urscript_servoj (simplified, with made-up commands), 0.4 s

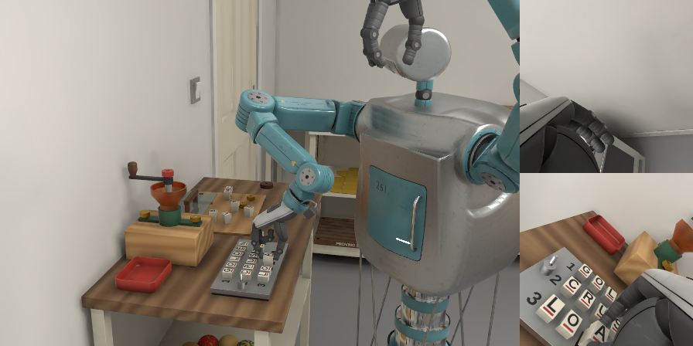R joints 108 16 -115 120 65 -96 146, 432 -100 906, 0 1 -100, 76 -64 -1, 9, tips 15 29 124, 16 63 125, 7 44 63. L joints 147 41 -74 69 -90 115 -150, 451 300 1406, 0 0 -100, -100 0 0, 45, tips 15 -17 124, 21 -77 125, 4 -77 125. Torso joints 279. Base. Camera 985 899 1471, -45 -84 -30, -89 47 1
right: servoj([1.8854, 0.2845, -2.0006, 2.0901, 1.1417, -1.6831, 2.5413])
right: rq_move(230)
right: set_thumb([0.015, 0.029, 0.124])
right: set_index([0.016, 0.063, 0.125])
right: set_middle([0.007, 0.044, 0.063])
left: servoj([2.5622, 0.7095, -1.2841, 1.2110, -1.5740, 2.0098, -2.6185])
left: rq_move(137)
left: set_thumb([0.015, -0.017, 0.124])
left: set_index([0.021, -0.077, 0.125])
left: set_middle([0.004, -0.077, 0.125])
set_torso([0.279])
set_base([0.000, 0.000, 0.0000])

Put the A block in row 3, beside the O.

right: servoj([1.8617, 0.2784, -2.0151, 2.0751, 1.1203, -1.6775, 2.5530])
right: rq_move(255)
right: set_thumb([0.016, 0.042, 0.121])
right: set_index([0.017, 0.051, 0.121])
left: rq_move(136)
left: set_index([0.021, -0.076, 0.125])
set_base([0.000, 0.000, -0.0001])
